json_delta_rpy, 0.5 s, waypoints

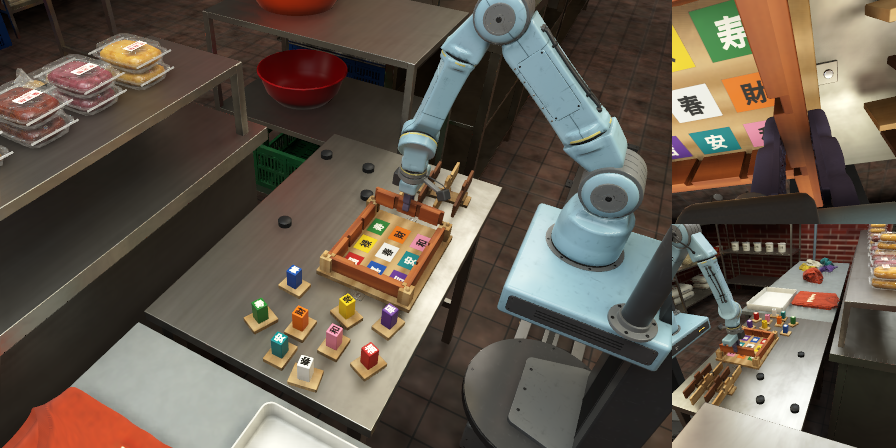R 472 34 87, 3 0 -100, 0 -100 0, 17. Camera 142 1046 938, 35 -67 -66, -88 -48 3

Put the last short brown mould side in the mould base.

{"arm": {"position": {"x": -5.0, "y": -0.2, "z": -5.8}, "rotation": {"roll": -0.1, "pitch": 0.9, "yaw": 0.0}, "grip": 0.12}}
